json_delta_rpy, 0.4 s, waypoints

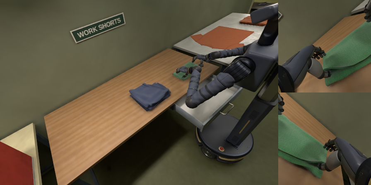R 535 -134 175, 36 3 -93, 93 8 36, 61, tips 15 9 124, 21 85 125, 4 84 125, -12 85 122, -27 87 110. L 532 102 175, 37 -3 -93, -93 7 -37, 60, tips 15 -9 124, 21 -84 125, 4 -85 125, -13 -85 122, -27 -87 109. Base. Camera -119 998 1013, 63 -35 -69, -61 -78 -16

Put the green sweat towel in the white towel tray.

{"right": {"position": {"x": -18.4, "y": -0.1, "z": 16.3}, "rotation": {"roll": 0.0, "pitch": 0.0, "yaw": 0.5}, "thumb": {"thumb_x": 0.0, "thumb_y": -0.2, "thumb_z": 0.0}, "index": {"index_x": 0.0, "index_y": 0.1, "index_z": 0.0}, "middle": {"middle_x": 0.0, "middle_y": 0.1, "middle_z": 0.0}, "ring": {"ring_x": 0.0, "ring_y": 0.2, "ring_z": 0.0}, "little": {"little_x": 0.1, "little_y": 0.0, "little_z": 0.0}}, "left": {"position": {"x": -19.1, "y": 0.2, "z": 16.3}, "rotation": {"roll": 0.0, "pitch": 0.0, "yaw": -0.5}, "grip": 0.62, "thumb": {"thumb_x": 0.0, "thumb_y": -0.2, "thumb_z": 0.0}, "index": {"index_x": -0.5, "index_y": -0.5, "index_z": -0.3}, "middle": {"middle_x": 0.0, "middle_y": 0.1, "middle_z": 0.0}, "ring": {"ring_x": 0.8, "ring_y": 0.7, "ring_z": 0.0}}, "base": {"forward": -0.1, "left": 0.0, "turn_left": 0.0}}
